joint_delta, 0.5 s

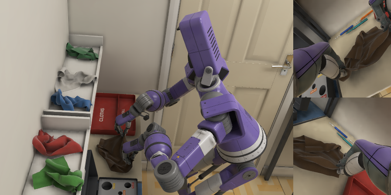R joints 53 26 -42 124 12 -93 42, 463 -66 81, -1 0 -100, 99 15 -1, 0, tips 15 37 126, 23 49 125, 4 51 126, -13 47 121. L joints 95 48 -95 134 23 -85 92, 422 109 82, 0 0 -100, -100 -1 0, 0, tips 14 -39 125, 19 -51 126, 3 -48 126, -12 -47 121. Torso joints 375. Base. Camera 472 1266 1305, -7 -80 -59, -100 1 9

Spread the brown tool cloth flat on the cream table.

R526486513512515449503501t503523492i497488496m501495497r500500500 L525507527503556497479501t503481493i501513494m501507496r500500500 B500500500
